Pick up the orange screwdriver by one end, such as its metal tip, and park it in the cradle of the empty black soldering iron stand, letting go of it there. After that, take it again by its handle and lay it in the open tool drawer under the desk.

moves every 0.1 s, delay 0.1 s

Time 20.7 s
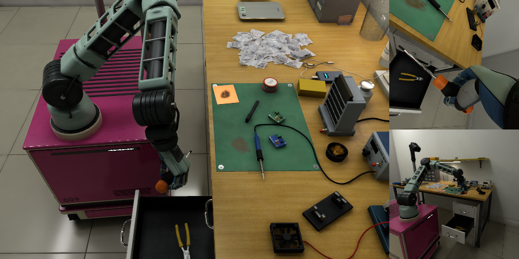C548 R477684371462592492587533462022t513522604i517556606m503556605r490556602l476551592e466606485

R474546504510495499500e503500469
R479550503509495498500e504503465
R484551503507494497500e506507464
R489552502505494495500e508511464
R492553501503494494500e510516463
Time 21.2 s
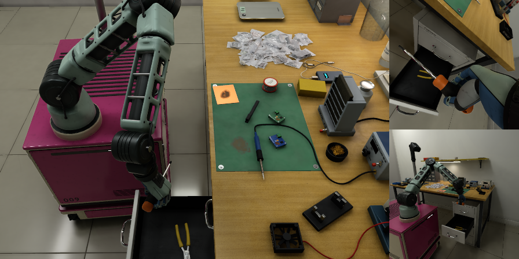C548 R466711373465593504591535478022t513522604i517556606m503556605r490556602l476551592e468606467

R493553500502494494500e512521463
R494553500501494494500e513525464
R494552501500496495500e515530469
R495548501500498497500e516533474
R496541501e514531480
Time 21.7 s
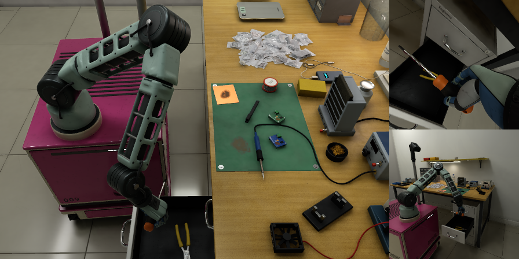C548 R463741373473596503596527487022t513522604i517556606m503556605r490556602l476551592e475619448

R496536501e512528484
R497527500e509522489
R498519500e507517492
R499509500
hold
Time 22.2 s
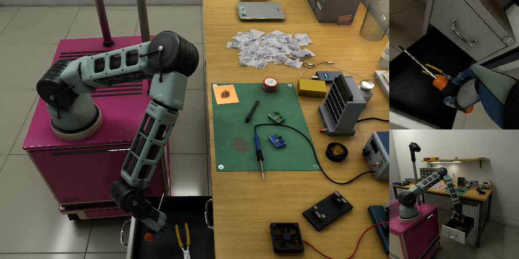C548 R461757373474596504596526488022t513522604i517556606m503556605r490556602l476551592e481633440

hold
hold
R500508500
R500520499499499499500
R500530497499498499500e508528488
R500535497500498500500e510534487
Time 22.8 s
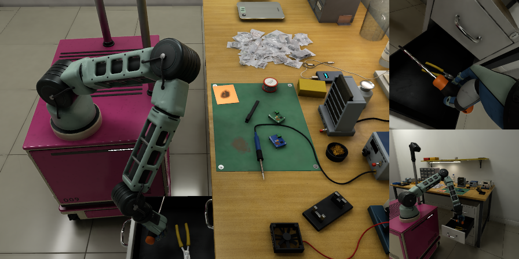C548 R462763372475597502596525489022t513522604i517556606m503556605r490556602l476551592e483637438

R500540498e509537487
R501543499500499499500e508539487
R501541499e506538488
R500539500e505535490
R500535501e504531492
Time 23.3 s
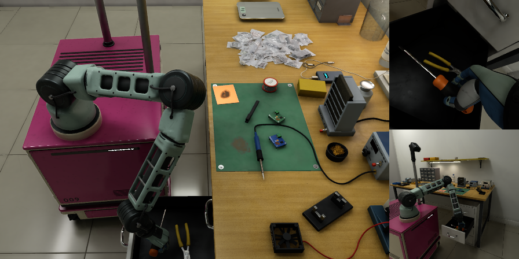C548 R462786371475597502596525491022t513522604i517556606m503556605r490556602l476551592e487657431

R499529500e502526494
R499524501e501522495
R500519500e501518497
R500514500
R500510501
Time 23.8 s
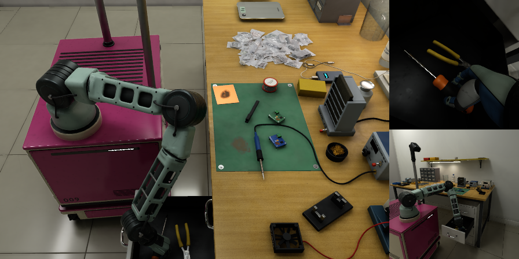C548 R462801371475597502596525491022t513522604i517556606m503556605r490556602l476551592e488671427

R500504501
hold
hold
Rt500514497i500491498m500496499r500498500
R499499500t501500500i500499500m500499500r500499500
R499498500t500499500i500502500m500502500r500502500l500502500
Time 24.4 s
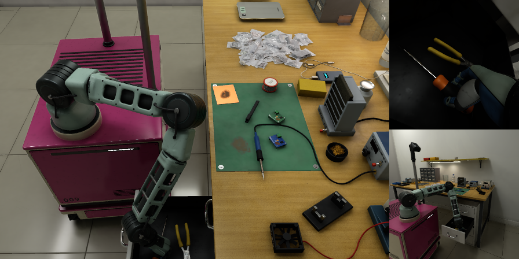C548 R462803371475597502596525491022t513521605i518555606m503556605r490556602l476551592e488673427

R499497500t500498500i500503500m500503500r500504500l500503500
R500496500t499498500i500504500m500504500r500505500l500505500
R500495500t500501500i500500499m500501500r500501500l500501500
R500492501t500493499i500508499m500508500r500508500l500510500
R500486501t500498500i500504500m500503500r500503500
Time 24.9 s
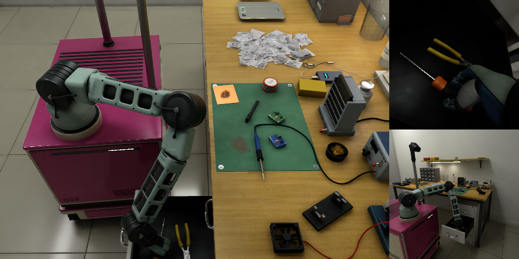C548 R462802371475597502596525491029t513518605i518559606m503559605r490560602l476555592e488672427

R500477500t499493500i500508500m500507500r500507500l500513500e500482506
R500468500t499497500i500503500m500503500r500503500l501507499e500475509
R500458501t499496500i500504500m500504500r500504500l501505499e497465510
R499451500r500503500l500503500e495458511
R499449500i500502500m500502500l500502500e493456512
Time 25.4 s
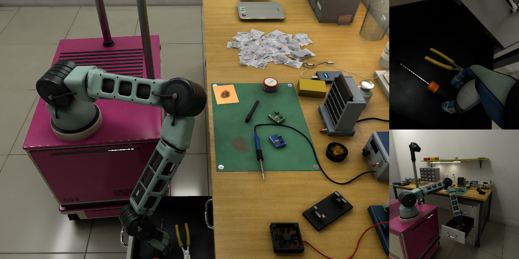C548 R462788371475597502596525491043t513511605i518567605m503567605r490567602l477569592e488660430

R500451501t500499500i500502500r500502500l500501500e491458513
R500457501e491463512
R500462500t500499500m500501500r500501500l500501500e491468511
R500468500e492474510
R499474500
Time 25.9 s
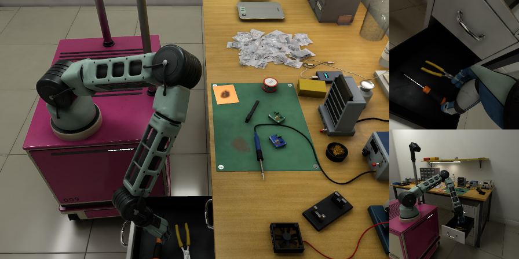C548 R462764371475597502596525491047t512510605i518569605m503569605r490570602l477571592e483639436

R499485501
hold
hold
R500499500
hold
hold
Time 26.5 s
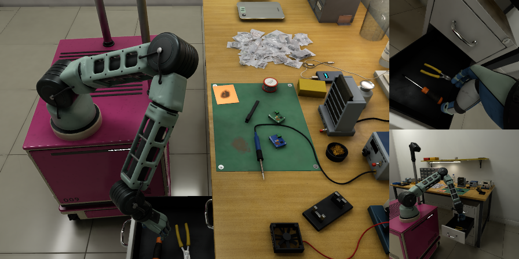C548 R462757371475597502596525491047t512509605i518569605m503569605r490570602l477572592e481633438

hold
R501500500
hold
hold
hold
hold
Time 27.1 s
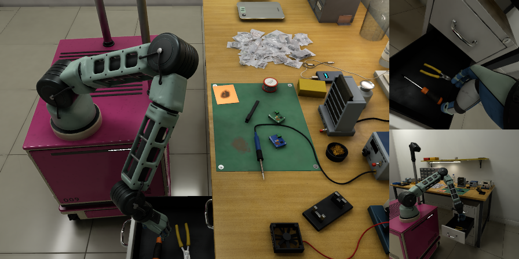C548 R462757371475597502596525491047t512509605i518569605m503569605r490570602l477572592e481633438

hold
hold
hold
hold
hold
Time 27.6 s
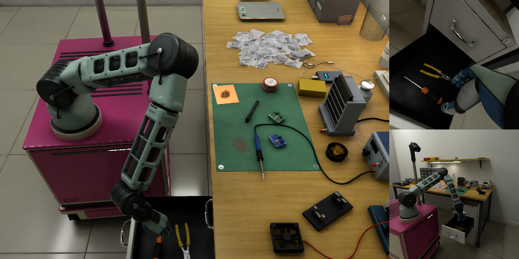C548 R462757371475597502596525491047t512509605i518569605m503569605r490570602l477572592e481633438

done
